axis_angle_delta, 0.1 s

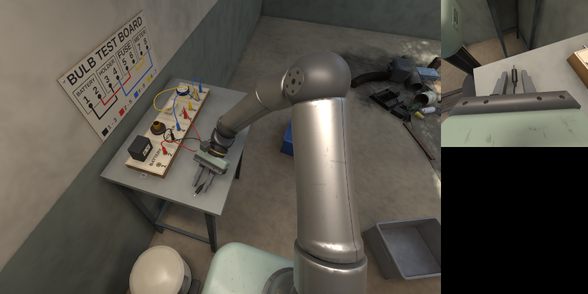R 278 334 840, -74 20 -64, 26 96 0, 30. Camera 2 172 1504, 55 18 -81, 31 -95 0

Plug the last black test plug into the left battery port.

position: -0.1 0.0 -0.3; rotation: 0.29 -0.96 -0.02 0.2
